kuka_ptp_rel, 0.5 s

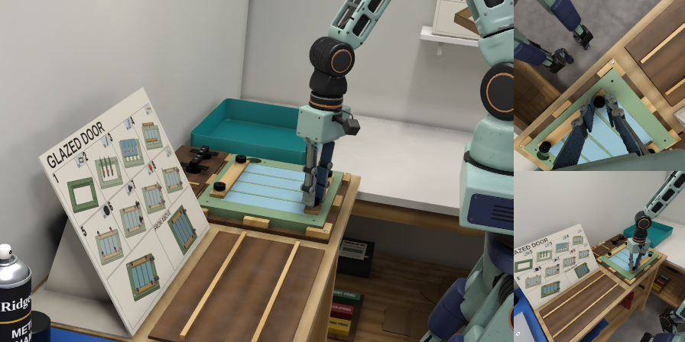R joints 33 29 43 132 -39 32 -112, 380 31 906, 0 0 -100, 46 89 0, 23. Torso joints 393. Base. Camera 198 1592 1534, 18 -92 -35, -97 -22 9

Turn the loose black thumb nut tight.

PTP_REL {A1 -13.35, A2 -4.17, A3 -15.56, A4 0.14, A5 14.54, A6 -4.02, A7 50.25}
GRIP(17.4)
